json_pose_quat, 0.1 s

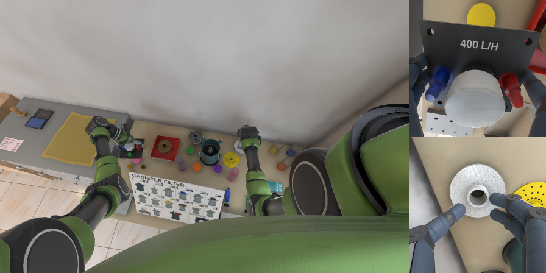R 454 -338 58, -3 2 -100, -87 50 3, 30, tips 0 -24 146, 12 23 146, -12 23 146. L 563 285 111, 0 0 -100, -26 -97 0, 113, tips 0 64 146, 12 -66 147, -12 -66 147. Base. Head -14 63. Camera 96 -15 984, 44 -11 -89, -25 -97 0
{"right": {"position": [0.454, -0.338, 0.058], "rotation": [0.010, 0.501, -0.865, -0.014], "gripper": 0.030, "thumb": [0.000, -0.024, 0.146], "index": [0.012, 0.023, 0.146], "middle": [-0.012, 0.023, 0.146]}, "left": {"position": [0.563, 0.285, 0.111], "rotation": [0.002, -0.991, 0.132, 0.001], "gripper": 0.113, "thumb": [0.000, 0.064, 0.146], "index": [0.012, -0.066, 0.147], "middle": [-0.012, -0.066, 0.147]}, "base": [0.000, 0.000, 0.000], "head": [-0.250, 1.097]}

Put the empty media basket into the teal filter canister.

{"right": {"position": [0.469, -0.309, 0.111], "rotation": [0.007, 0.520, -0.854, -0.011], "gripper": 0.031}, "left": {"position": [0.562, 0.285, 0.112], "gripper": 0.098, "thumb": [0.000, 0.019, 0.146], "index": [0.012, -0.030, 0.149], "middle": [-0.012, -0.030, 0.149]}, "head": [-0.249, 1.097]}
